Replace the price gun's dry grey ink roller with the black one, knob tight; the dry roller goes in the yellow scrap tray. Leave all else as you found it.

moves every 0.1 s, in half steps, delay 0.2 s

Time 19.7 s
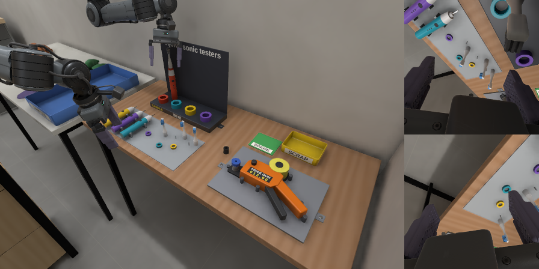C540 R429612388521597508486495599094e340538392 L460594471490593465598516514094e391554522

hold
R500494500 L500494500e500494500
R500480500e500480500 L500480500e500480500
R500466500e500466500 L500466500e500466500
R502460499e500460500 L500460500e499460498
R500464500e500462500 L500464500e498462497
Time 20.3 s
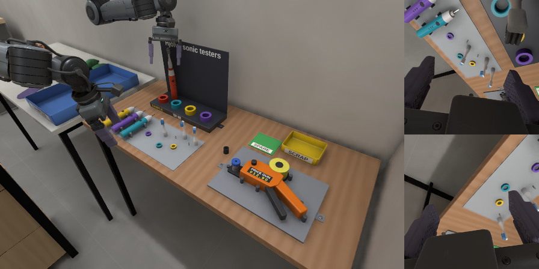C540 R429609388521597508486494599094e340536392 L460591471490593465598516514094e391552522

R500476500e500474500 L500478500e499474498
hold
hold
hold
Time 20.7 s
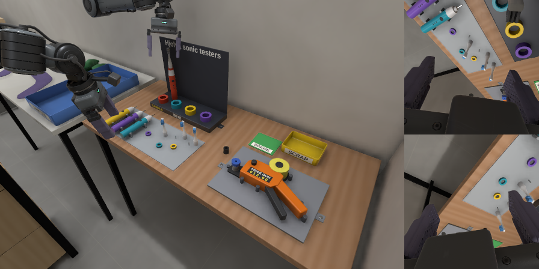C540 R429602388521597508486495599094e340528392 L460584471490593465598516514094e391544522

hold
R500500500
L500500500500502500500
L505502496502508496500
L516504491503522490500
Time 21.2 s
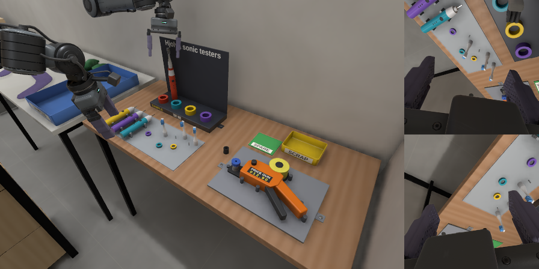C540 R429602388521597508486495599094e340528392 L460584471490593465598516514094e391545522

L528508484505540484500
L540510477508556477500
L551510469508572471500
L560510460507586467500
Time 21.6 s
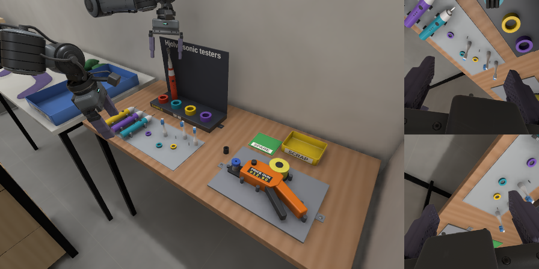C540 R429602388521597508486495599094e340528392 L463585469491595469600509497094e394544521

L566508448509598463500
L569506438511606462500
L571502431511612462500
L568496424509616463500
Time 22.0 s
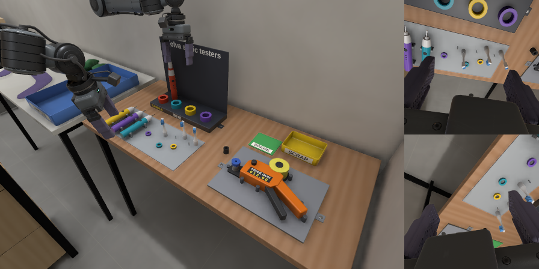C540 R429602388521597508486495599094e340529392 L476588460498598480578489438094e402543514

L561492419509616466500
L554490416509610466500
L544488419507604470500
L532488426507594472500
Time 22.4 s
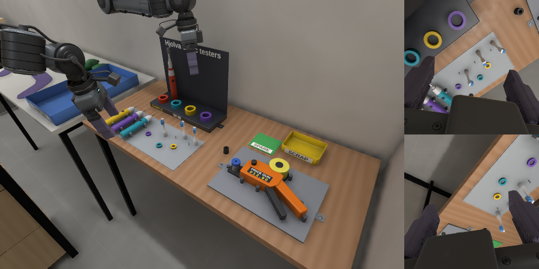C540 R429602388521597508486495599094e340529392 L491588444510598484498484401094e413538506

L523490438505580476500
L514492449504564482500e519482478
L509492463502546486500
L504494475500528493500
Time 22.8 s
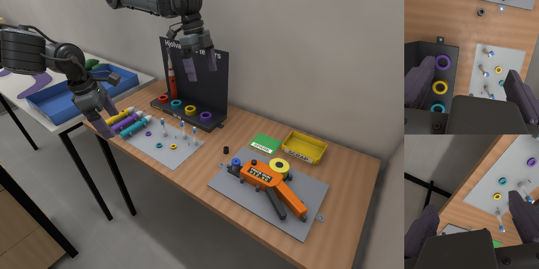C540 R429602388521597508486495599094e340529392 L498585427518596479431497428094e423533501

L501498492500512497500
hold
hold
hold
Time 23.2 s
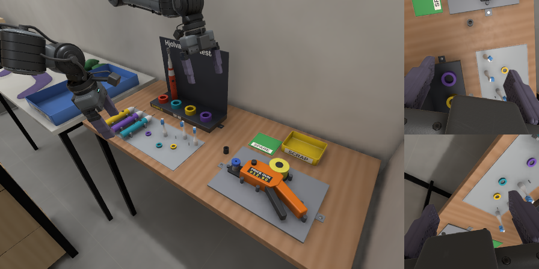C540 R429602388521597508486495599094e340528392 L500584422519595476416503446094e425531498

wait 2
R501500502500504500500
R503500500500508500500
R504502502503514500500
R505502504503518500500
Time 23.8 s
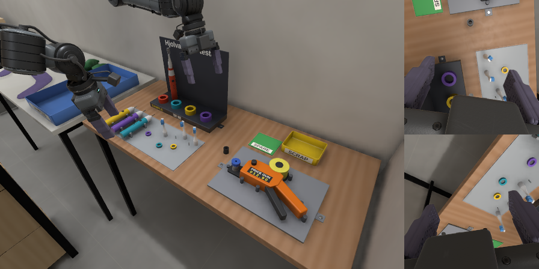C540 R429602388521597508487494599094e340529392 L500584422519595476416503446094e424531498

R507502502503524500500e502502503
R508504504506530501500
R509504506506534501500
R510504507506538501500e503502508
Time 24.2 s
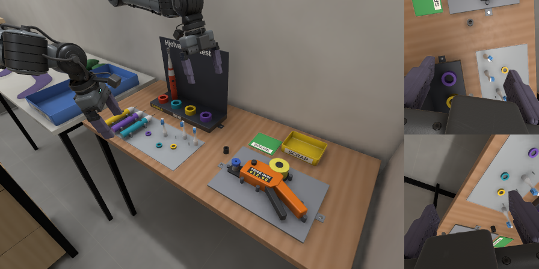C540 R430603389522597507501493600094e340529393 L500584422519595476416503446094e424531498

R512504506507542502500e505500504
R514504505508548501500e504504509
R514504509508552501500e502506513
R513506510510556500500e502506513
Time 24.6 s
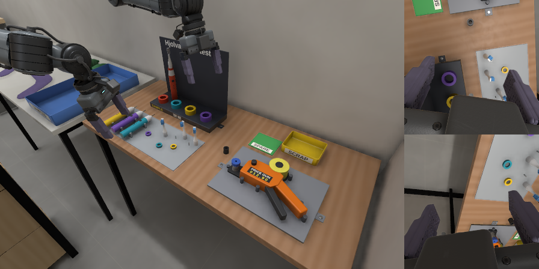C540 R432604390522597505530488595094e341530395 L500584422519595476416503446094e424531498

R513504508510560500500e502506513
R513504508511564502500e504506515
R513506510513568500500e505508516
R511508512513570500500e503508518
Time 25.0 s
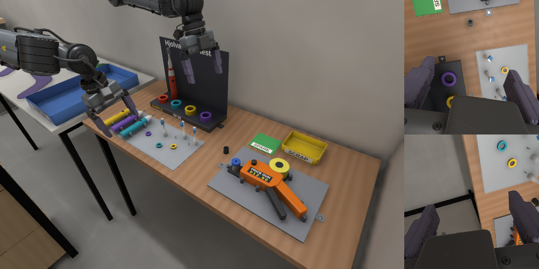C540 R435605391524597503562482577094e342531398 L500584422519595476416503446094e424531498

R512506513513574500500e504506519 L500500500
R513506510516576501500e506506518
R511506512516578501500e506508518
R508506514516580501500e504508519
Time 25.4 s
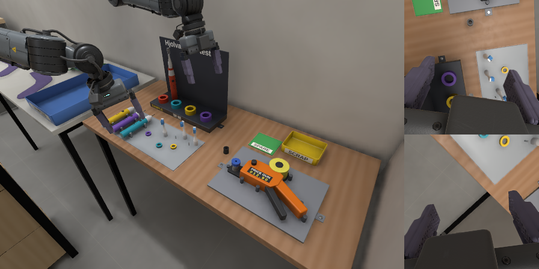C540 R438606394524597500594477526094e343533402 L500584422519595476416503446094e424531498

R509506516514582499500e504506522
R508508514516584501500e504506522
R506508515516584501500e506506521
R504506515516586501500e504506522
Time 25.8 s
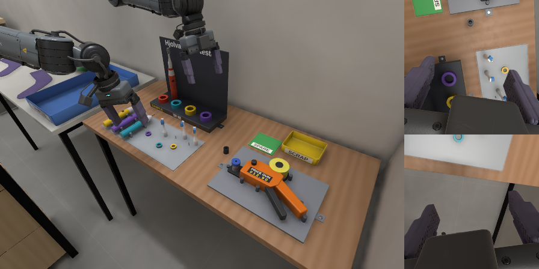C540 R440608397523597497591478464094e344534406 L500584422519595476416503446094e425531498

R502506516514586499500e503504520
R502506516514586499500e503504520
R502506519516586501500e506504521
R500506517516584501500e506506521
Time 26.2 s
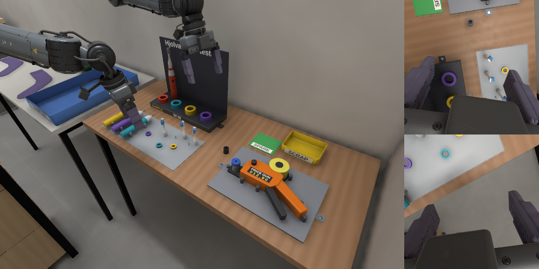C540 R441609400520598495549486414094e345535411 L500584422519595476416503446094e425531498

R499506518513584500500e504504522
R496506518513582500500e503504520
R497506520513580500500e504502519
R496506518511578502500e504504519
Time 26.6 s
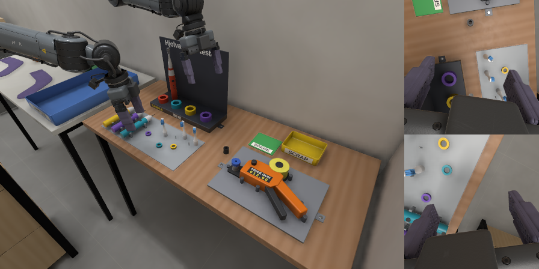C540 R441611404516599494486496401094e347536416 L500584422519595476416503446094e425531498

R494504519510576503500e504502519
R493504520510572503500e504502519
R494506519510570503500e503502518
R493506518508566504500e503502518
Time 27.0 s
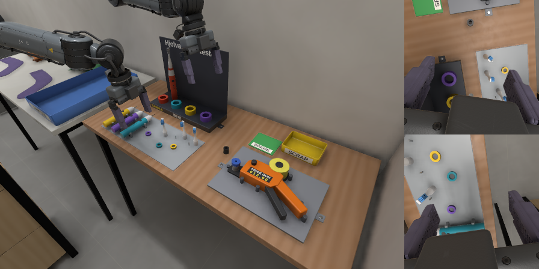C540 R440612408511599495433504426094e347537420 L500584422519595476416503446094e425531498

R495502516507562502500e502502516
R495502516505558504500e501500514
R494502515505554504500e502500513
R493502518505550504500e502500513
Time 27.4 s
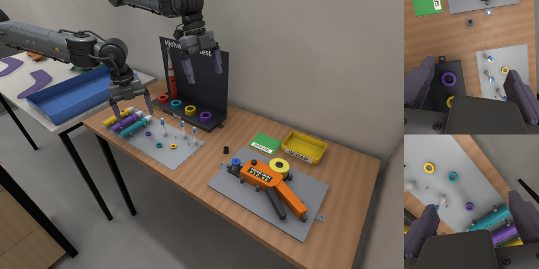C540 R439613412507600496405505469094e348538424 L500584422519595476416503446094e425531498

R494502515504544502500e501500512
R494502512502540503500e500502510
R496502511502536503500e502502509
R497502510502530503500e503500508
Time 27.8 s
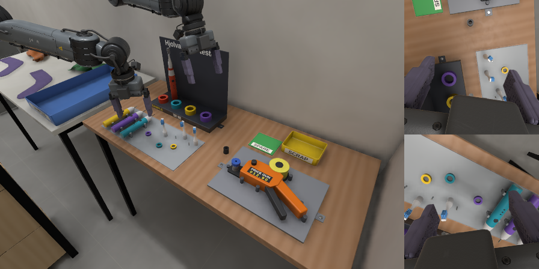C540 R438613416503600498400503507094e349538427 L500584422519595476416503446094e425531498

R496500508501524502500e502498506
R498500507501518502500e501500504
R498502504501512502500
R500500503501508502500
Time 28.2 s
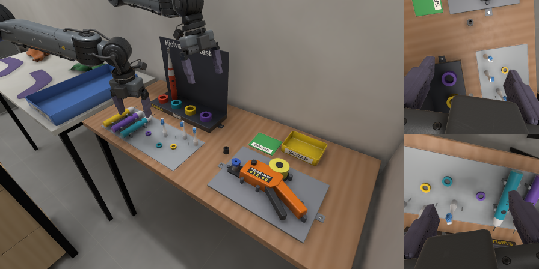C540 R437613418501600499405501531094e349538429 L500584422519595476416503446094e425531498

R498500501500504500500
hold
hold
hold
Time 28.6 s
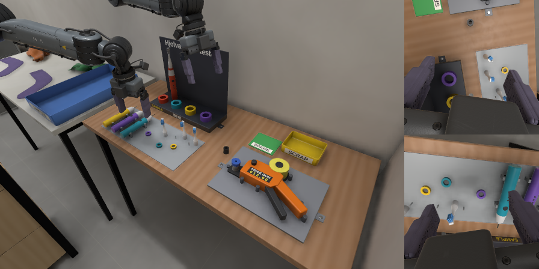C540 R437614419500600500407500537094e349538429 L500584422519595476416503446094e425531498

hold
Re503498490
hold
Re505496484
hold
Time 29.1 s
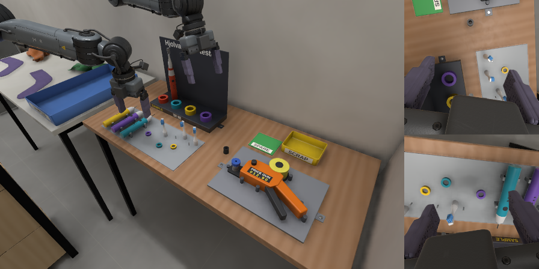C540 R436614419500600500407500537094e349538428 L500584422519595476416503446094e425531498

hold
hold
hold
B506503500
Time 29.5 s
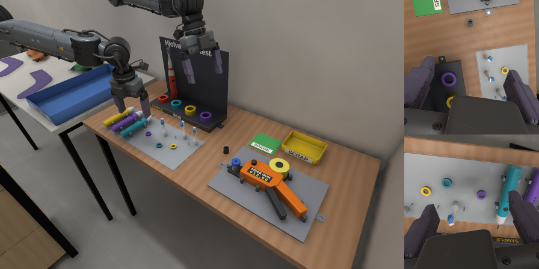C540 R436614419500600500407500537094e350537426 L500584422519595476416503446094e424531498

B517509501
B530517501
B541522502
B548526502
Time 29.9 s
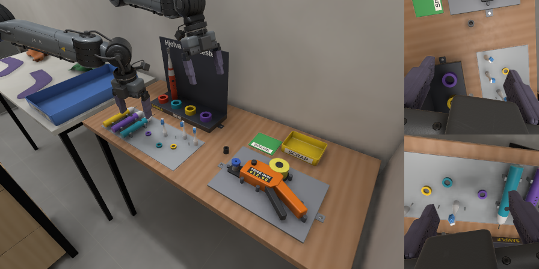C540 R439614418500600500407500537094e353537426 L502585421519595476416503446094e428531498

B551527502
B550527502
B545525502
R498500501 B537520501
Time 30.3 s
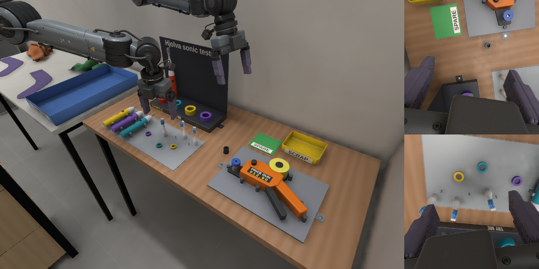C540 R463614415500600500407500537094e376537422 L526584418519595476416503445094e450531494

B526514501
B513507501
B507501500
B513498500
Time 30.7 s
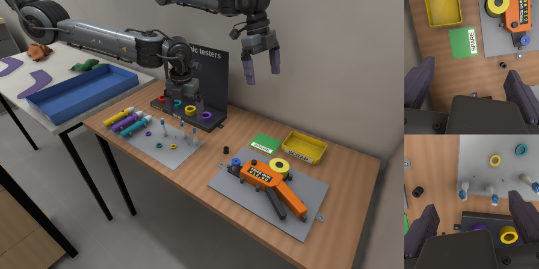C540 R481613412500600500407500536094e395537419 L545584416520595476416503445094e469531491

B528498501
B542498502
B552497502
B558496501
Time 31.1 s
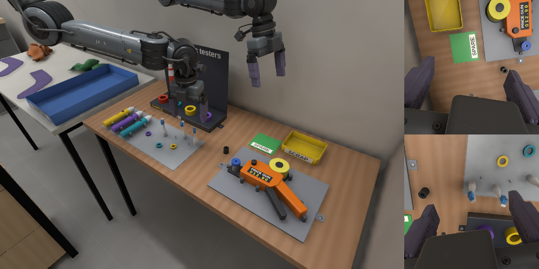C540 R487614408500600500407500536094e400537414 L550585412519595476417503445094e474531487

B559496501
B556497502
B550498502
B540498501
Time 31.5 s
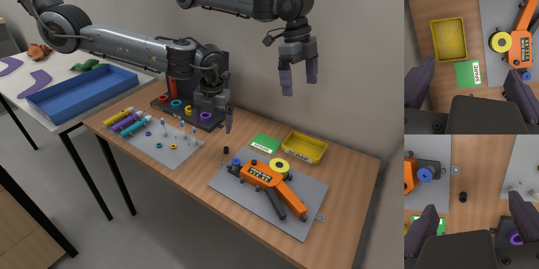C540 R506614392500600500407500536094e419537398 L569584396520595476417503445094e493531471

B527498501
B513499501
hold
hold
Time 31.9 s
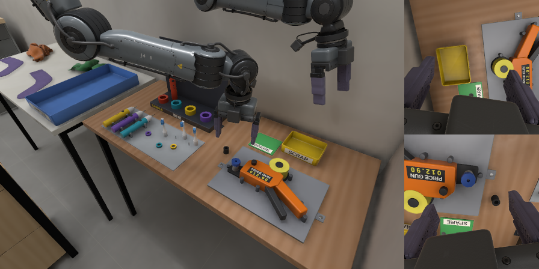C540 R520613381500600500406500535094e433537386 L583584385520595476417503444094e507531460

hold
hold
hold
hold
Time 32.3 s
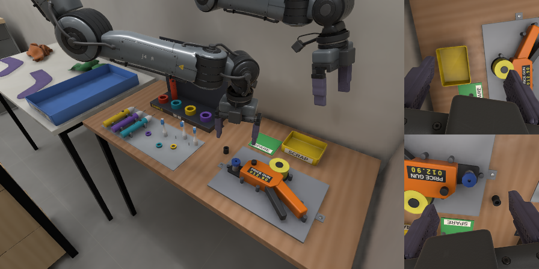C540 R521614381500600500406500535094e434537386 L584584385520595477417503444094e507531460

R500502500 L500502500
R500512500e500514500 L500512500e500514500
R500530500e500530500 L500530500e500530500
R498542501e500540500 L498544501e500540500
R500546500e502540499 L500546500e500540500
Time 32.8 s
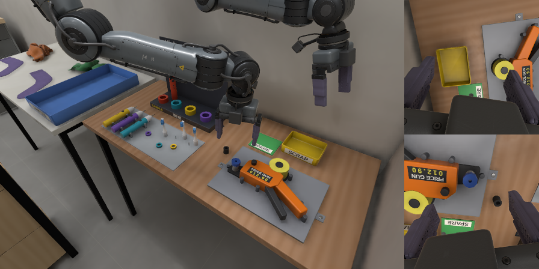C540 R521614380500600500406500535094e434538386 L584584385520595476417503444094e507532460

R502542499e500540500 L500542500e500540500
R500530500e498540501 L500530500e500540500
R498514501e498524501 L500514500e500524500
R500504500
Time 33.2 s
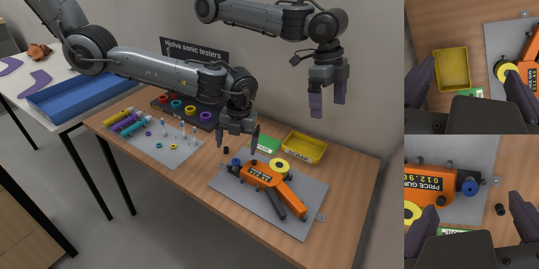C540 R521625380500600500406500535094e434547386 L584595385520595477417503444094e507541460

hold
hold
hold
R500508500500500500460
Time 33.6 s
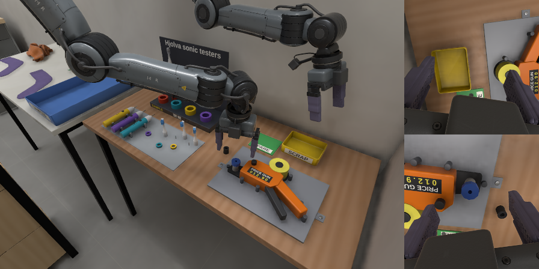C540 R521626380500600500406500535094e434550386 L584597385520595476417503444094e507544460

R502516499500500500460
R502522499500500500460
R502524499
R502524499
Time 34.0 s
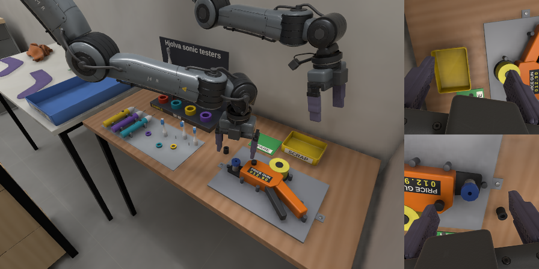C540 R521628380500600500406500535094e435549386 L584597385520595476417503444094e507544460

R500524500
R500524500
R502524499500502500500
R503522500500502500460
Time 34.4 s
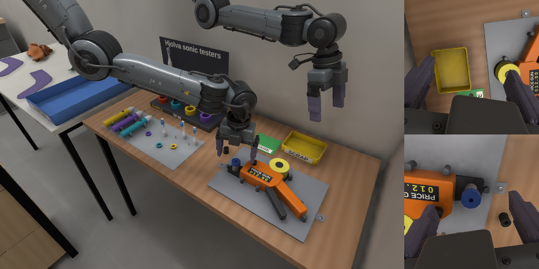C540 R521633380500600500406500535094e437548385 L584597385520595476417503444094e507544460

R502518499500500500473
R499512498
hold
hold
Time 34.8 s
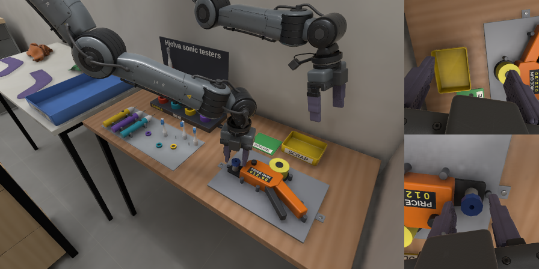C540 R522638380500600500407500536045e439547385 L584597385520595477417503444094e507544460

R500500500500500500482
R500500500
hold
hold
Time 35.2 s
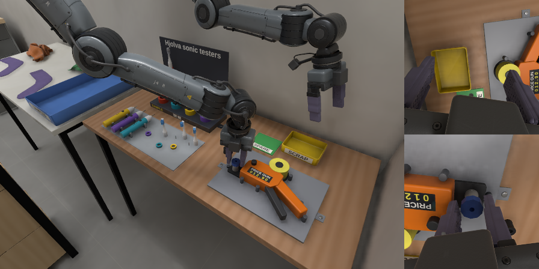C540 R521639380500600500407500536028e440547385 L584597385520595477417503444094e507544460

R500500500500500500493
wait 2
R500500500500476500500
R500500500500446500500
R500500500500420500500
R501500502500402500500
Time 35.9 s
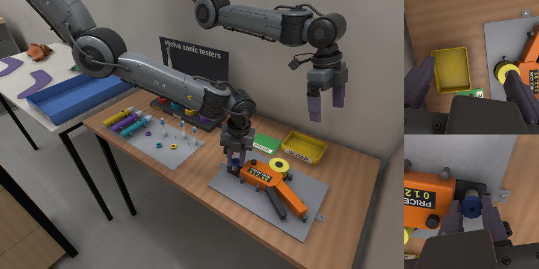C540 R521639380500600500403500524027e440547384 L584597385520595476417503444094e507544460

R501500502500394500500e525478466
R500500500500394500500
R499500498500394500500
R500500500500392500500
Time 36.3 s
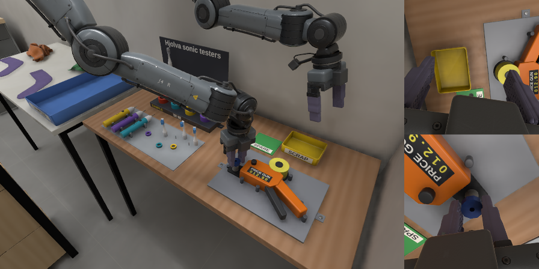C540 R522639380500600500413500451027e443543378 L584597385520595476417503444094e507544460

R500500500500394500500
R500500500500394500500
R499500498500394500500
R500500500500394500500
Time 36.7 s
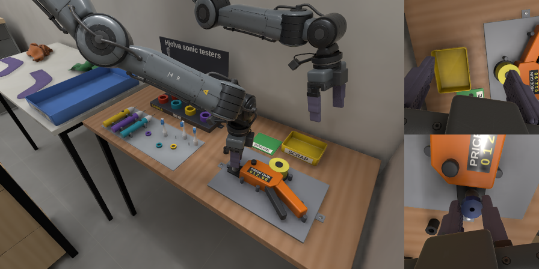C540 R522639380500600500476500403027e449538373 L584597385520595476417503444094e507544460

R500500500500394500500
R500500500500394500500
R500500500500392500500
R500500500500392500500
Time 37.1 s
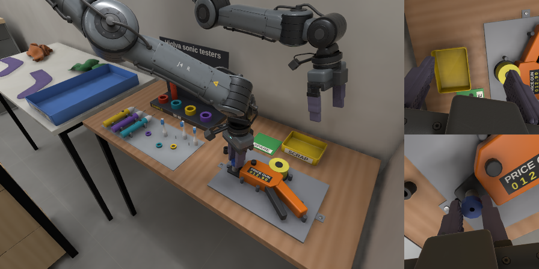C540 R522639380500600500554500416027e455533371 L584597385520595477417503444094e507544460

R500500500500394500500
R500500500500394500500
R500500500500392500500
R500500500500392500500
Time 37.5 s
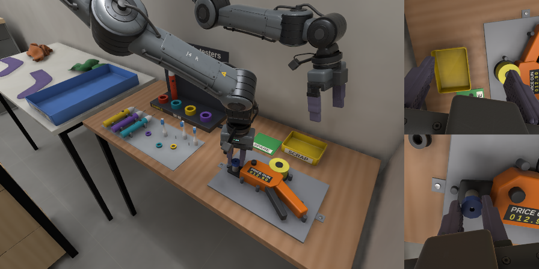C540 R522639380500600500598500482027e459529371 L584597385520595477417503444094e507544460

R500500500500394500500
R500500500500394500500
R500500500500392500500
R500500500500392500500
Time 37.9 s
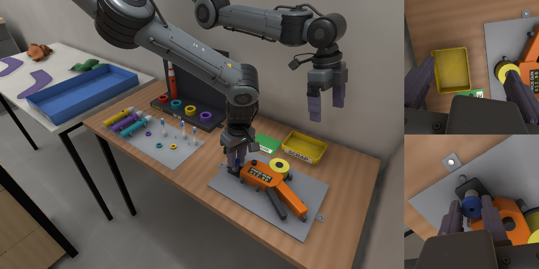C540 R521639380500600500580500560027e462525372 L584597385520595477417503444094e507544460

R500500500500394500500
R500500500500394500500
R500498500500394500500e515478496
R500498500500392500500
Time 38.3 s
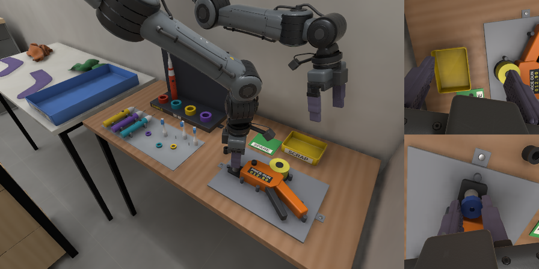C540 R521639380500600500511500599027e465522373 L584597385520595477417503444094e507544460

R500500500500392500500e509488498
R502500499499394498500e502496499
R500500500500394500500e501498502
R500500500500396500500
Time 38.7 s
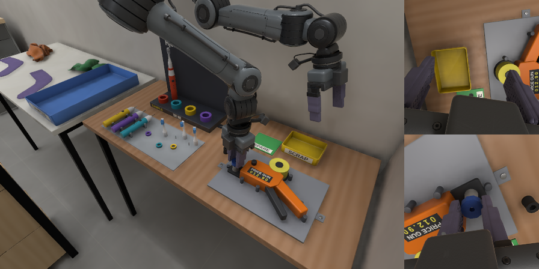C540 R521639380500600500435500576027e467519372 L584597385520595477417503444094e507544460

R503500500500412500500e504492499
R500500500500436500510
R500500500500466500500
R500500500500488500500
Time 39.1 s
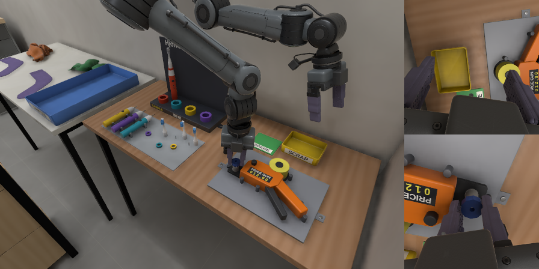C540 R522639380500600500401500515027e468517372 L584597385520595477417503444094e507544460

hold
hold
hold
hold
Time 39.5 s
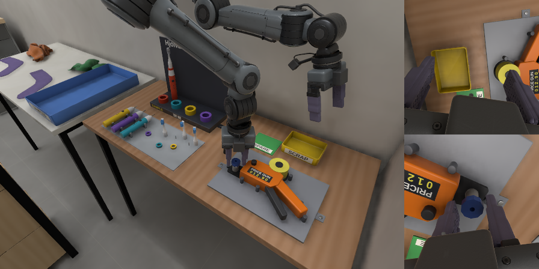C540 R521639380500600500400500505037e469517372 L584597385520595476417503444094e507544460

hold
R500500500500526500500
R500500500500554500500
R500500500500580500500
R500500500500600500500
R499500498500606500500
